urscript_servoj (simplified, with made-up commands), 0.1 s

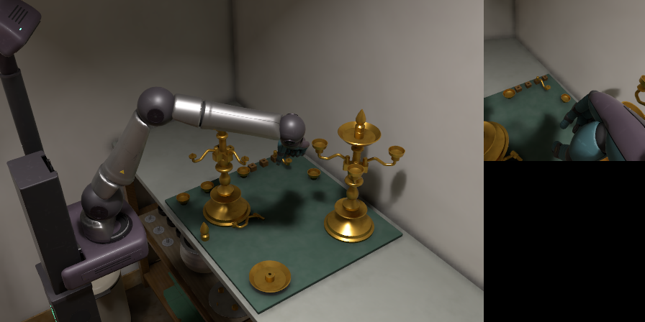R joints 30 33 0 71 42 73 -64, 583 -141 279, -15 27 -95, 88 47 0, 11, tips 15 28 124, 15 65 125, 6 44 74, -10 40 66, -21 39 60. Torso joints 708. Base. Camera -218 -1239 1258, 42 69 -59, 85 -53 -3
servoj([0.5210, 0.5700, -0.0005, 1.2461, 0.7340, 1.2791, -1.1121])
rq_move(226)
set_thumb([0.015, 0.028, 0.124])
set_index([0.015, 0.065, 0.125])
set_middle([0.006, 0.044, 0.074])
set_ring([-0.010, 0.040, 0.066])
set_little([-0.021, 0.039, 0.060])
set_torso([0.708])
set_base([0.000, 0.000, 0.0000])

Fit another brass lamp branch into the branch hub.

servoj([0.5217, 0.5714, 0.0002, 1.2510, 0.7347, 1.2743, -1.1165])
rq_move(225)
set_thumb([0.015, 0.028, 0.125])
set_index([0.014, 0.066, 0.126])
set_middle([0.006, 0.043, 0.074])
set_torso([0.682])
